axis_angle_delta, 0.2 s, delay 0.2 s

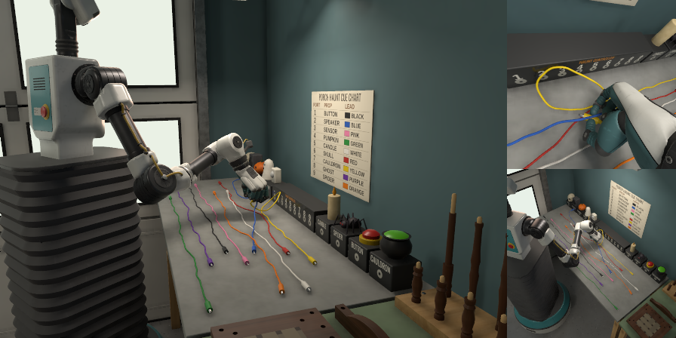R 419 -420 44, 17 27 -95, 19 -95 -24, 1, tips 17 35 106, 18 58 108, 7 45 63, -10 43 56, -22 42 51. Base. Camera -605 -1251 419, 76 62 -19, 63 -78 -2

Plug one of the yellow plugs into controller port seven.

position: -2.4 -5.2 -0.6; rotation: -0.12 0.01 -0.99 18.9; gripper: 0.0; thumb: 0.1 0.5 -0.3; index: 0.1 -0.6 -0.4; middle: 0.0 0.0 0.0; ring: 0.0 0.0 0.0; little: 0.0 0.0 0.0
base: 0.0 0.0 0.0
